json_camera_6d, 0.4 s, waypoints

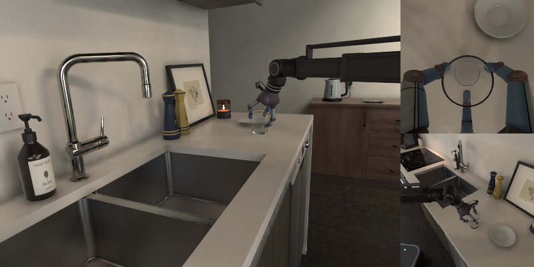R 267 -67 1210, -18 74 65, 98 19 6, 73, tips 0 -44 146, 38 23 146, -40 22 146. Camera 1232, -5 -97 -25
{"arm": {"position": [0.267, -0.067, 1.210], "rotation": [0.079, -0.644, 0.761, 0.980, 0.188, 0.057], "gripper": 0.073, "thumb": [0.000, -0.044, 0.146], "index": [0.038, 0.023, 0.146], "middle": [-0.040, 0.022, 0.146]}}

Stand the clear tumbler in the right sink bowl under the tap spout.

{"arm": {"position": [0.265, -0.097, 1.202], "rotation": [0.080, -0.646, 0.759, 0.980, 0.190, 0.059], "gripper": 0.058, "thumb": [0.000, -0.023, 0.140], "index": [0.010, 0.003, 0.135], "middle": [-0.012, 0.008, 0.138]}}
